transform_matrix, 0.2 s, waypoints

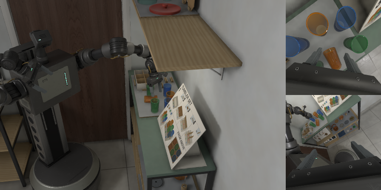R 290 -135 1203, 36 58 -73, 55 -77 -34, 110. L 547 482 921, 25 -7 -97, -3 -100 7, 72. Base. Camera 1446 -754 1964, -52 63 -57, 77 64 0
right matrix: 0.755 0.547 0.361 0.290 0.277 -0.766 0.581 -0.135 0.594 -0.339 -0.730 1.203; gripper: 0.110
left matrix: 0.968 -0.030 0.251 0.547 -0.012 -0.997 -0.071 0.482 0.252 0.065 -0.965 0.921; gripper: 0.072
base: 0.000 0.000 0.000

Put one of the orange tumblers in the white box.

right matrix: 0.755 0.547 0.361 0.290 0.277 -0.766 0.581 -0.134 0.594 -0.339 -0.730 1.203
left matrix: 0.981 0.175 0.078 0.549 0.181 -0.981 -0.070 0.489 0.064 0.082 -0.995 0.918
